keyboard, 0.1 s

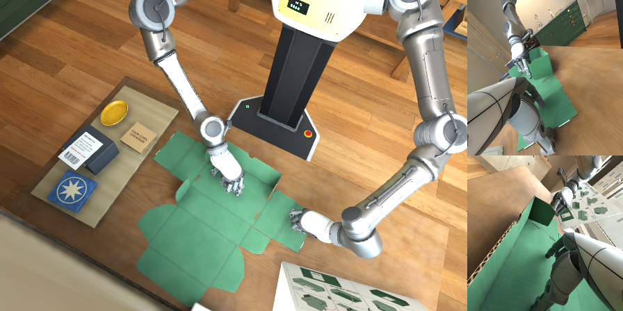R 65 973 397, -9 98 -17, 71 -5 -71, 68, tips 9 -11 132, 16 98 137, 6 47 80, -11 43 72. L 304 980 265, -11 99 7, 84 13 -53, 30, tips 14 -16 123, 17 -78 124, 7 -47 80, -11 -43 71. Base. Camera 989, 8 88 46, 100 -9 0

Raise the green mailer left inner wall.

R> x15 L> a1 r2 x16
